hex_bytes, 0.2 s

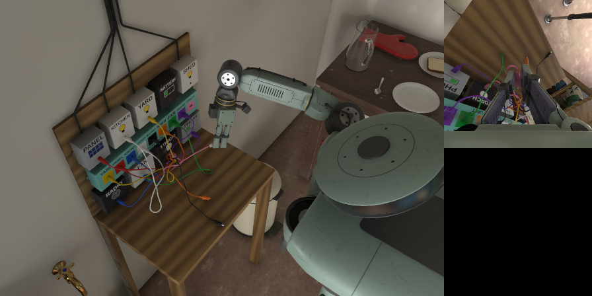R -12 1040 905, -14 96 -23, 22 -19 -96, 12. Base. Camera 1250, 0 77 64, 100 0 0

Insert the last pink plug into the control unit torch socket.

82273778E64F678B5FFFF800800800
